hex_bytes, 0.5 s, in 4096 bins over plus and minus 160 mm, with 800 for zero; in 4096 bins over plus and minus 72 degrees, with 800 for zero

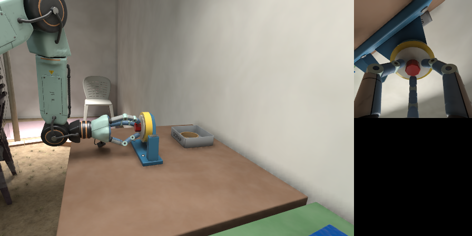R -135 232 709, 92 0 40, -19 -89 42, 42, tips 0 -29 146, 25 15 146, -25 15 146. Base. Camera 327, 2 25 97, 100 -8 0

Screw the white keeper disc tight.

7FE7FC8017FD801836C4880084A8007DA7ED80082C7EB7FF800800800
